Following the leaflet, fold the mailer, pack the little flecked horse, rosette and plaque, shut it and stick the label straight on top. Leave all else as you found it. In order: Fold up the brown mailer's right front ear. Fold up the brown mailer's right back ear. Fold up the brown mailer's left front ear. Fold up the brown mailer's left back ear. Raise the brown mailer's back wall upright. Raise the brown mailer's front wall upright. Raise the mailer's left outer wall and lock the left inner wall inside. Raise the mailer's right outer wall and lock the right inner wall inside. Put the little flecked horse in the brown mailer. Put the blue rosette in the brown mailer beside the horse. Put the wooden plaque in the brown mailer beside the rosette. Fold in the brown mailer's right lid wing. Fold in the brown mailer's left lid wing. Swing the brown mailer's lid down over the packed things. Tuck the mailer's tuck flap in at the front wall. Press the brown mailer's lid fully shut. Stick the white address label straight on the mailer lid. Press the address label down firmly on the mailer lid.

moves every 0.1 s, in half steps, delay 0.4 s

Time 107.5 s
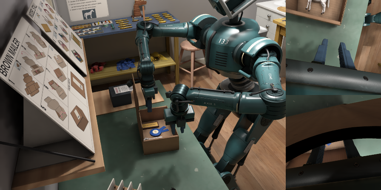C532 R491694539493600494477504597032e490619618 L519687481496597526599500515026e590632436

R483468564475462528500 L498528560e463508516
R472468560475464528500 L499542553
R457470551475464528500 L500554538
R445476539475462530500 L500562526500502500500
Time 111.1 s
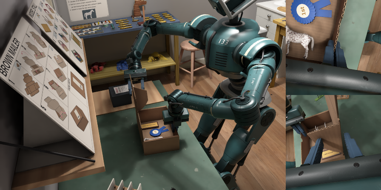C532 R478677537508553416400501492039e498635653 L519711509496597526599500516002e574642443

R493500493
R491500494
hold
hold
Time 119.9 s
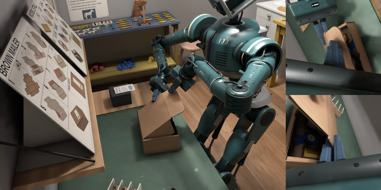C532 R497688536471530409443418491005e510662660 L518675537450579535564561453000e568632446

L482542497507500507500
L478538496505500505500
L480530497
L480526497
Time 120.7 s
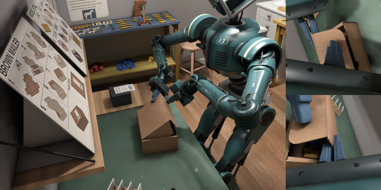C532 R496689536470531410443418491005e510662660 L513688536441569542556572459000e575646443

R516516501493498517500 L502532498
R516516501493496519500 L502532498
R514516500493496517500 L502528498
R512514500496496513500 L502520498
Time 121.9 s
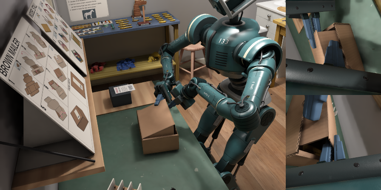C532 R499694536463516408467406497005e521676661 L515691536447576539562565456000e572645445

L481520495493500491500
hold
hold
hold
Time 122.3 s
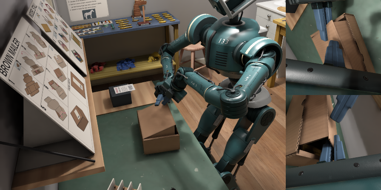C532 R499695536463516408469405496005e522676661 L508689534459586531569551450000e564638449

R503500494507496497519
R504500490514494500526
R502500498520492501500
R505504507524492502515
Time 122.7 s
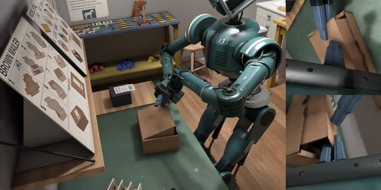C532 R499695536463517408469405495005e521676661 L507690533460587530570550449000e563637450

R506504515526492504500
R510500522524492504496
R511494532514494502500
R511488540
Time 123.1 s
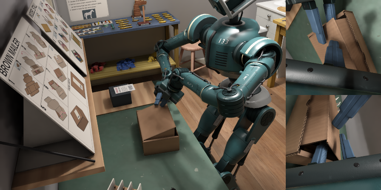C532 R500695536467528410470406482033e514669659 L507690533460587529570550449000e563638450

R509480556
R503474567 L500504500500500502500
R497476562 L502512498499500508500e505502497
R494480550 L504516501498500514500
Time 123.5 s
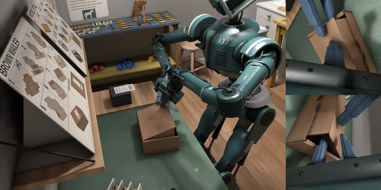C532 R503694543471539413474409468031e511657664 L507690533460587529570550449000e563638450

R495488528 L504510501
Re515506509
Re513522504
Re513522504
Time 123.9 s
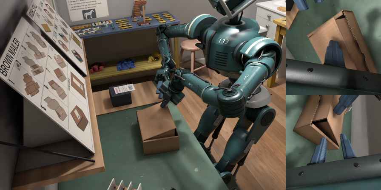C532 R503689555471539413474409468031e518649674 L507692533456585529568552449000e563638450

Re514522502
Re514522500
Re514520502
R498500500e516522503 L500500500500500502500
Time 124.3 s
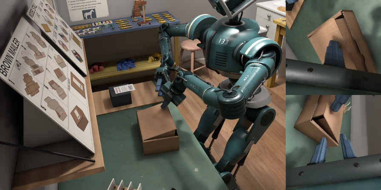C532 R503689557471539413474409468031e522649678 L507693533454584528567554449000e564639449

Re516524501
Re518526501
Re520528501
Re520528499
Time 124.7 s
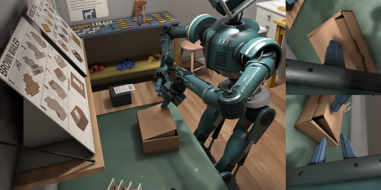C532 R503689557471539413474409468031e525653679 L507693533454584528567554449000e564639449

Re521530497
Re523534496
Re525534494
R494504525498500502495 L500508500499500504500
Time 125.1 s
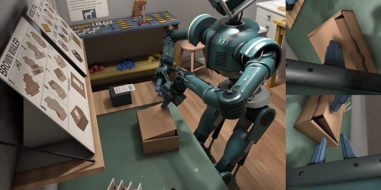C532 R502689557471539413474409468031e529659679 L507693533453584528566554449000e564639449

R482514568491496503500 L504518501498500514500
R475520597487492504500 L508524501497500520500
R476520603487490504500 L506526501496500522500
R475518601487490504500e471366501 L504526501497500520500e506522499
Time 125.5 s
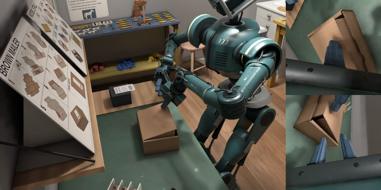C532 R502689558472539412474409468031e534666679 L507693533453584528566555449000e564639449

R463516601485490506500e464398486 L504524501497500518500e512534500
R446514600485492508500 L502520500498502514500e514536502
R442520588485490504500 L502518500499502508500e508520501
R433518582485490504500 L502514500
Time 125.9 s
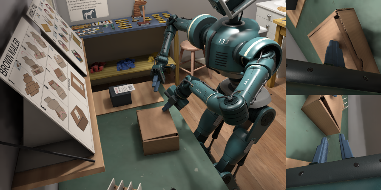C532 R498693578476531408478406474026e536640688 L508698533441576526558563447000e566645449

R427518581487490506500
R425518581489490506500 L500504500
R423522580489492504500 L500490500
R439518561490492500500 L496474487499498492500
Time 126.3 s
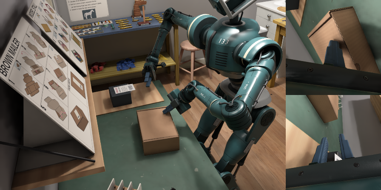C532 R485696599482519404484403484026e532628686 L509701533434570526551567446000e568651448

R471510528 L486456463500498486500
L476452439501500480500
L469462430502500478500
L461472429504500478500
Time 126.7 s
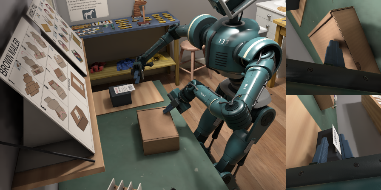C532 R469700617488509401489401492026e539653686 L509699533435572526552566446000e568650448

L460482426504500478500
L460488424502498478500
L458488426502498478500
L467490442501500482500
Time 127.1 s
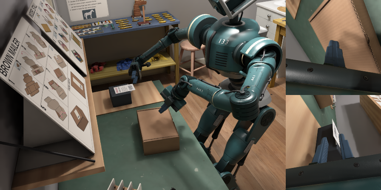C532 R467701619489508401488401494026e537659683 L503691520446580526561558447000e573637443

L485496471502502490500
hold
hold
hold
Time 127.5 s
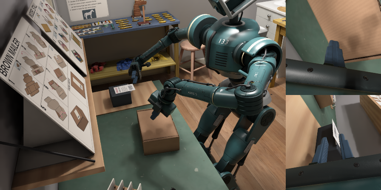C532 R467701619489508401488401493026e537659683 L494687504460587527571549449000e575631442

hold
R493500472 L500500500
R487502447500500502490 L500500498498504500500
R488502449
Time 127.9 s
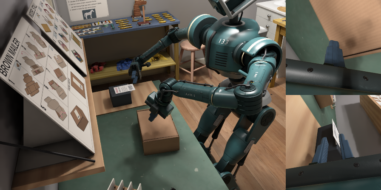C532 R467701619489508401489401493026e537659683 L493687502462588528571547448000e574631442

R494502464
R499502482
hold
hold
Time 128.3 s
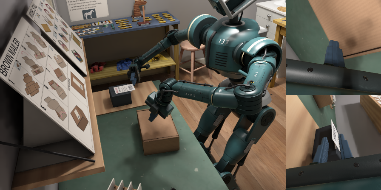C532 R465701611489507401489401494020e536661682 L493687501463588528571547447000e574630442

R500500502500500500484
hold
hold
hold
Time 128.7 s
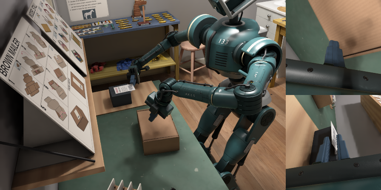C532 R465701608489508401489401494016e535663681 L493687501463588528570547446000e574630442

hold
hold
R500504500
R502498500
